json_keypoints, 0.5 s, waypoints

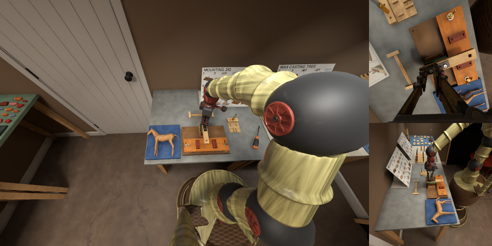R 465 59 134, 0 0 -100, -96 29 0, 16. Base. Head 0 58. Camera 44 192 805, 52 0 -85, 0 -100 0
{"arm": {"points": [464.8, 59.7, 253.8, 482.0, 54.0, 133.8, 447.6, 64.5, 133.8]}, "base": [0.0, 0.0, 0.000], "head": [-0.003, 1.020]}

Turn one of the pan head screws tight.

{"arm": {"points": [464.6, 61.8, 253.8, 477.1, 74.4, 133.7, 452.5, 48.1, 133.8]}, "base": [0.0, 0.8, 0.000]}
